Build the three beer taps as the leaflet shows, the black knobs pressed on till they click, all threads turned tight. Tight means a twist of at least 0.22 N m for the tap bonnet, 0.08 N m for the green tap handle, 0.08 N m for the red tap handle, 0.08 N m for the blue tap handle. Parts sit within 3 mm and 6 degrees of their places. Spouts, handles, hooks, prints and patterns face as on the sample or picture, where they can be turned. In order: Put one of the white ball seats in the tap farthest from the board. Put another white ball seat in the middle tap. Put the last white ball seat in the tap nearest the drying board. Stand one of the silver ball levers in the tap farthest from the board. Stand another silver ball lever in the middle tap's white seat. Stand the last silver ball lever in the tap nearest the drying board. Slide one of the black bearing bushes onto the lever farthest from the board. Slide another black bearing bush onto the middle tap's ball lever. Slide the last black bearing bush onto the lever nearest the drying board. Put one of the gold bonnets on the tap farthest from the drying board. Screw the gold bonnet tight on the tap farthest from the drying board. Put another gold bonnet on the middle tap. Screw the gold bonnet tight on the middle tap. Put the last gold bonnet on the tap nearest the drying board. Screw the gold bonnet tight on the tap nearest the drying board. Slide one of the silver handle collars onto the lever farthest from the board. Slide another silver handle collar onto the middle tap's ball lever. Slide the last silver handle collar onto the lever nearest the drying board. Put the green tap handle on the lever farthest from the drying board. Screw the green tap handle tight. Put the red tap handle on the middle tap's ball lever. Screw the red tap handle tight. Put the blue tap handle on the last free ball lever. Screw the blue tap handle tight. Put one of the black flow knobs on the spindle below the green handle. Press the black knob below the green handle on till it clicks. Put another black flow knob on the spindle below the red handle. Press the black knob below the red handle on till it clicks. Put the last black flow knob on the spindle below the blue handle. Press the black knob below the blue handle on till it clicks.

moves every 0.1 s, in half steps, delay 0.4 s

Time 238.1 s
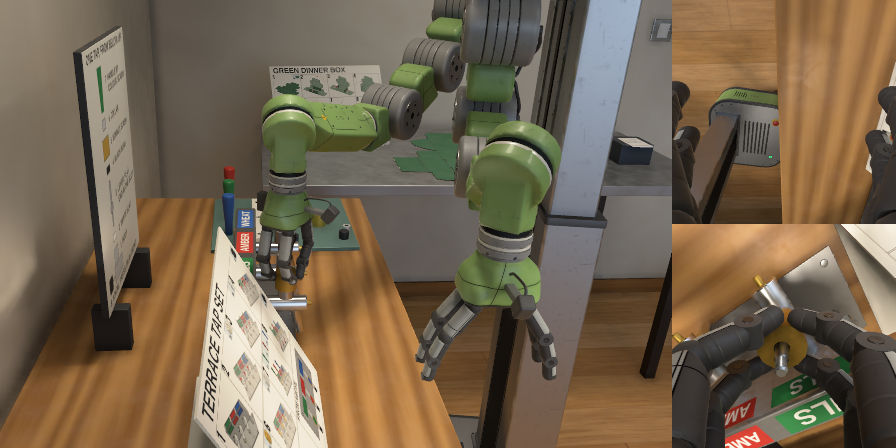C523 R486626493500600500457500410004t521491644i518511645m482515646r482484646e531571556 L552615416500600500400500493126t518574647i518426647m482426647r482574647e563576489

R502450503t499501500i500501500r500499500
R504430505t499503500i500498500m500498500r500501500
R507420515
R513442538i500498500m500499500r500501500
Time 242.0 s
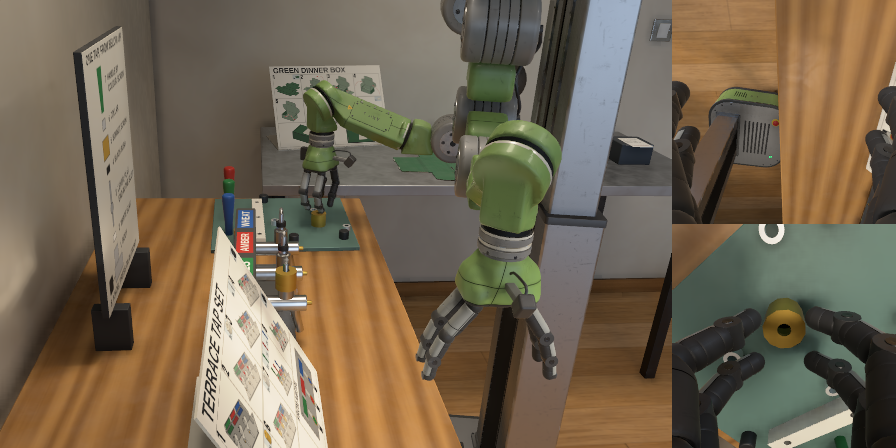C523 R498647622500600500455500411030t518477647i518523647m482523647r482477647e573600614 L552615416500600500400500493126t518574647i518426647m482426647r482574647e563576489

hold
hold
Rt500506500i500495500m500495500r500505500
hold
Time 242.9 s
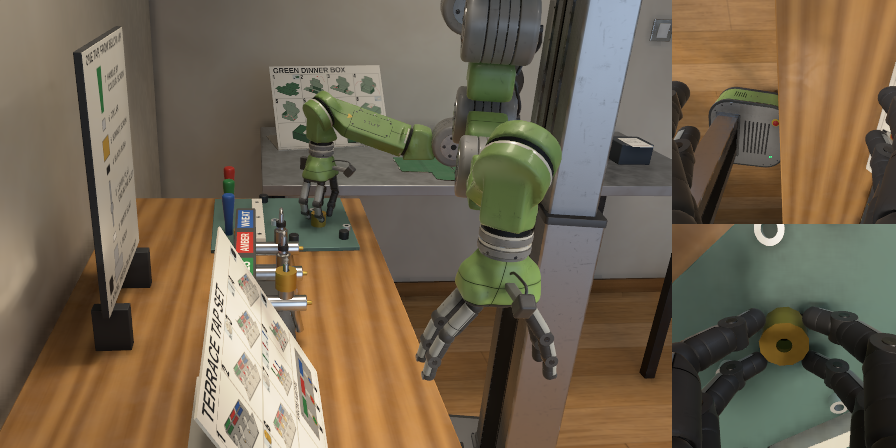C523 R498651622500600500455500411021t518482647i518519647m482519647r482480647e573601614 L552615416500600500400500493126t518574647i518426647m482426647r482574647e563576489

Rt500512495i500484493m500482493r500517493
Rt500517493i500478489m500476490r500524489
Ri500480490
R501498502t499513494m500478490
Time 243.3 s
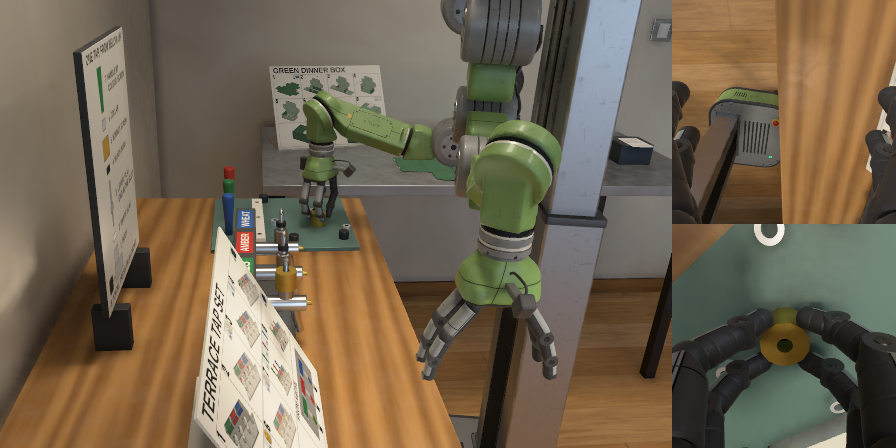C523 R498651622500600500455500411015t518484647i518516647m482519647r482482647e573601614 L552615416500600500400500493126t518574647i518426647m482426647r482574647e563576489

R501494502t499511495r500522490
R501486502
R501474502
R501468502
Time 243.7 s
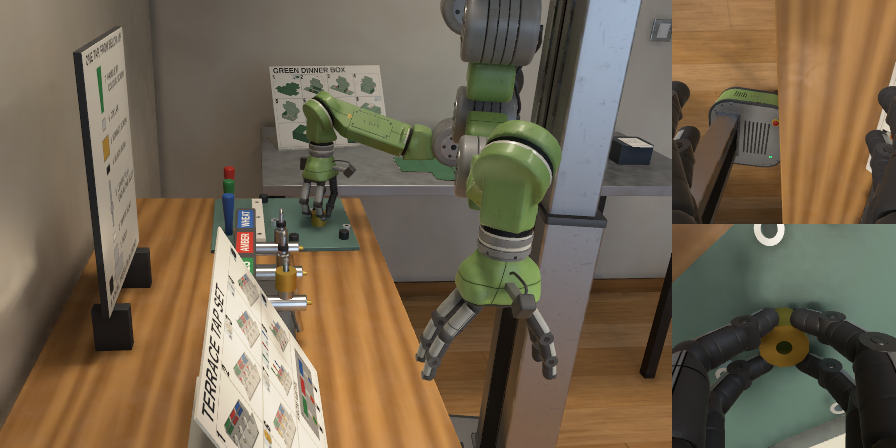C523 R498651622500600500455500411006t520490645i518512645m482516646r482484646e573601614 L552615416500600500400500493126t518574647i518426647m482426647r482574647e563576489

R501470502
R501478502
hold
hold
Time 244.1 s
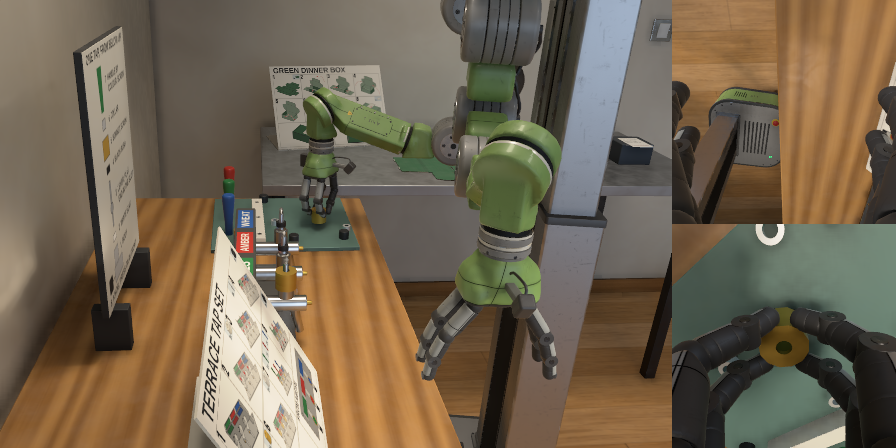C523 R498647622500600500455500411006t520490645i518512645m482515646r482484646e573599614 L552615416500600500400500493126t518574647i518426647m482426647r482574647e563576489

hold
hold
R503488495500492500500
R504478486500478500500
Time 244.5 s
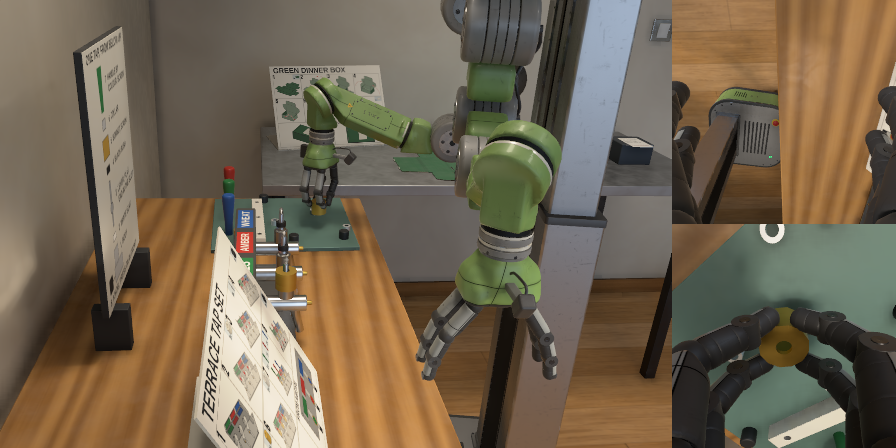C523 R498644622500600500455500411006t520490645i518512645m482515646r482484646e572598614 L552615416500600500400500493126t518574647i518426647m482426647r482574647e563576489

R505474468500452500500
R507472451500430500500
R510472441499418498500t498510495i501482492m501478490r501522490
R510472439499412498500i501482492m501478490r501522490
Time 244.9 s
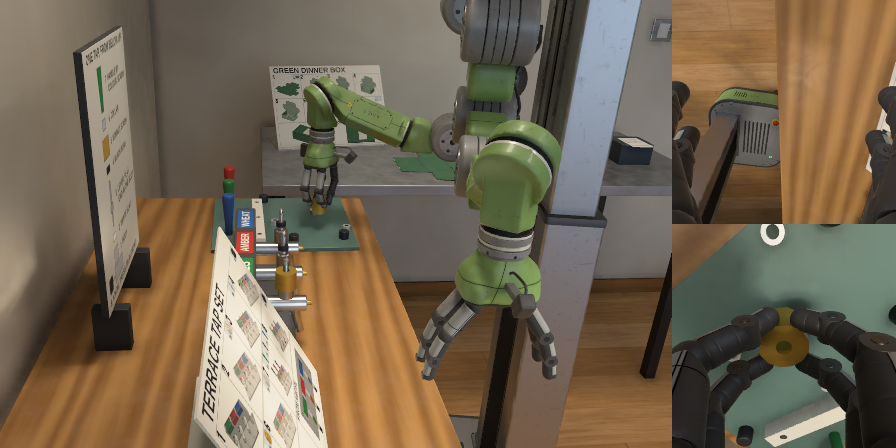C523 R498641620500600500462500407006t520490645i518512645m482515646r482484646e573597614 L552615416500600500400500493126t518574647i518426647m482426647r482574647e563576489

R510476439498410501500i501482492m501478490r501522489
R510478439498410501500i501482492m501479490r501522489
R508478440499410498500i501482492m501479490r501522489
R506476439499412498500i501482492m501479490r501522490
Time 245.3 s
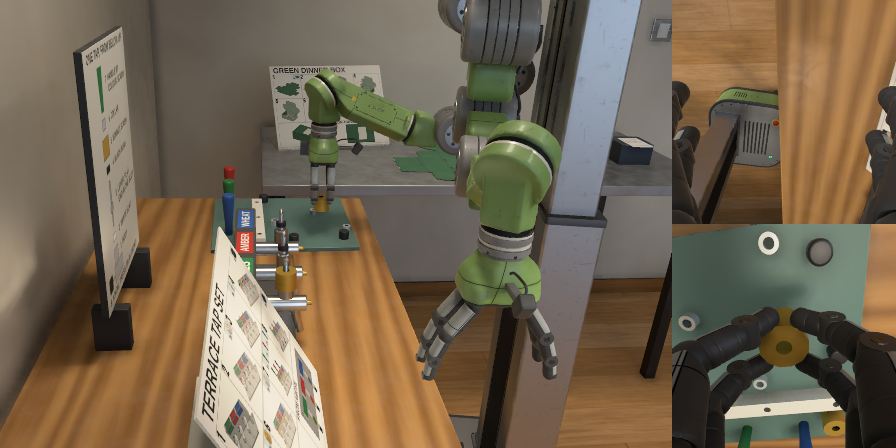C523 R500635608500600501521501402007t519490645i518512645m482515646r482484646e574593614 L552615416500600500400500493126t518574647i518426647m482426647r482574647e563576489

R504478438497412500500i501482492m501479490r501522490
R502478438497410500500i502482492m502479490r502522490
R499478437498410501500i502482492m502479490r502522490
R494478438498412501500i502482492m502478490r502522490
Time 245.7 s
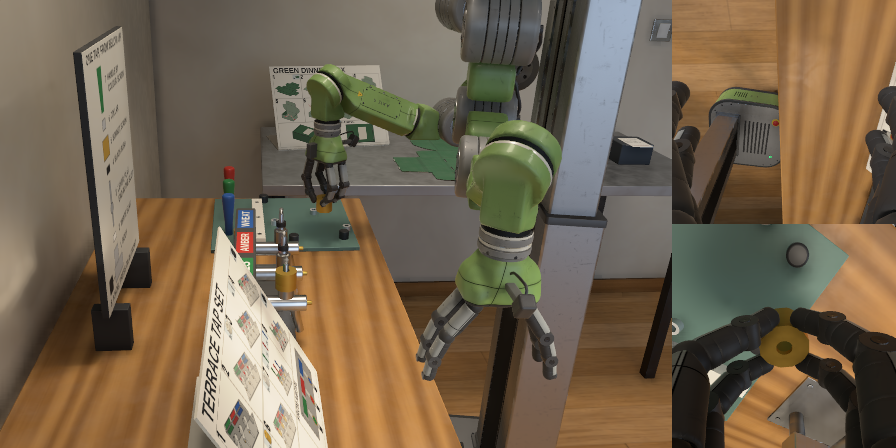C523 R501631594500600501578500437006t519490645i518512645m482515646r482484646e573588614 L552615416500600500400500493126t518574647i518426647m482426647r482574647e563576489

R492478438499412498500i502482492m502478490r502522490
R492478438499410498500i502482492m502478490r502522490e467484478
R490476436498410501500i502482492m502478490r502522490e467490475
R488476436498410501500i502482492m502478490r502522490e466490470
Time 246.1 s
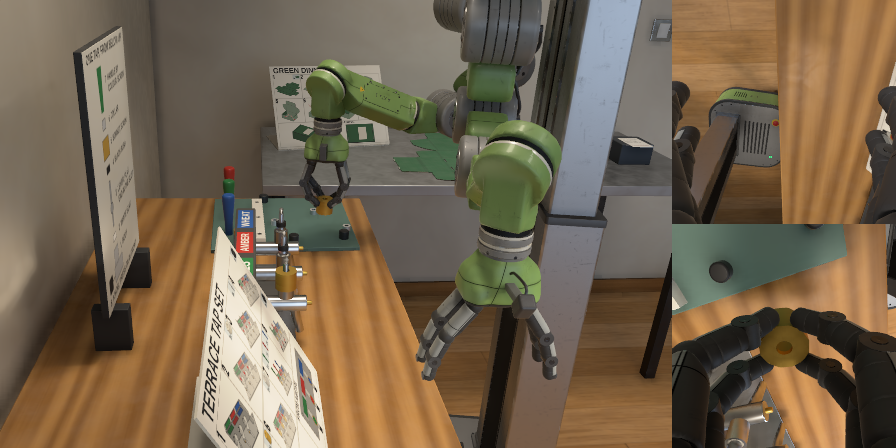C523 R500625578500600501600500510006t519490645i518512645m482515646r482484646e568583611 L552615416500600500400500493126t518574647i518426647m482426647r482574647e563576489

R486478437497412500500i502483492m502478490r502522490e464486467
R486478437497412500500i502483492m502478490r502522490e464486464
R485476436498410501500i502483492m502478490r502522490e463482460
R483478437498410501500i502483492m502478490r502522490
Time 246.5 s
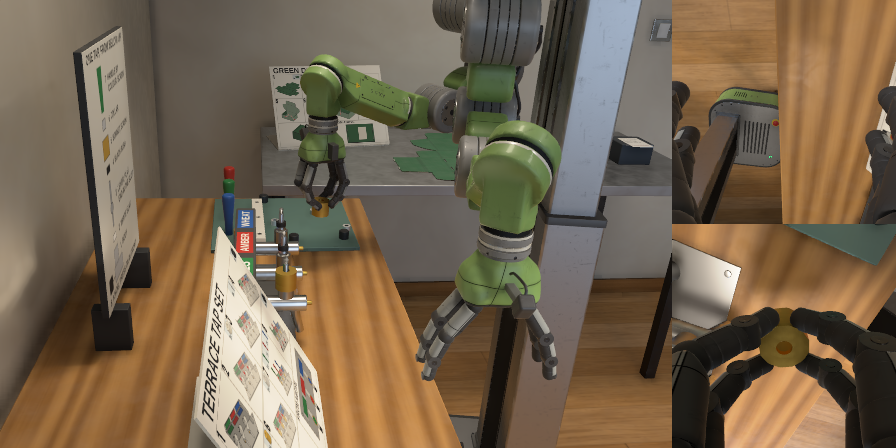C523 R498621565500600501576499564006t519490645i518512645m482515646r482484646e560579605 L552615416500600500400500493126t518574647i518426647m482426647r482574647e563576489

R482478435497410500500i502483492m502478490r502522490
R480476436497410500500i502483492m502478490r502522490
R480476436498410501500t498509496i502483492m502478490r502522490
R479478438498412501500i502483492m502478490r502522490
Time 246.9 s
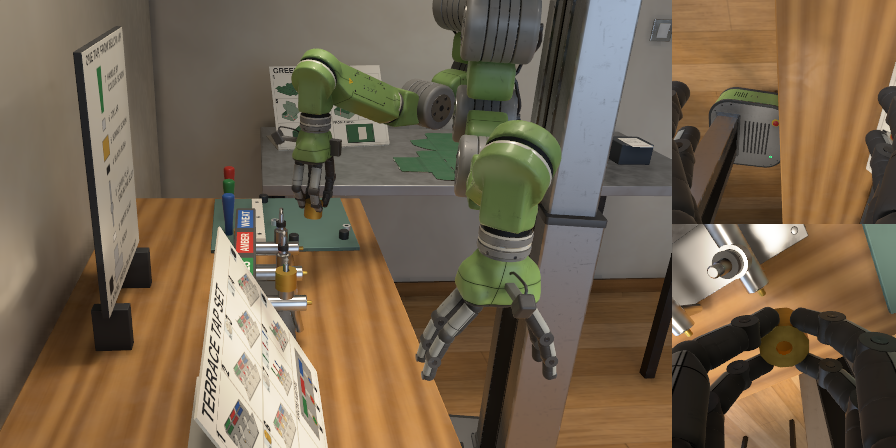C523 R494616549501600501510499599006t519490645i518512645m482515646r482484646e552574597 L552615416500600500400500493126t518574647i518426647m482426647r482574647e563576489

R479478438498414501500i502483492m502478490r502522490
R480478442497420500500i502483492m502478489r502522489
R485484458497440500500i503483492m502478489r502523489
R490490475497462502500i503483492m503478489r503523489
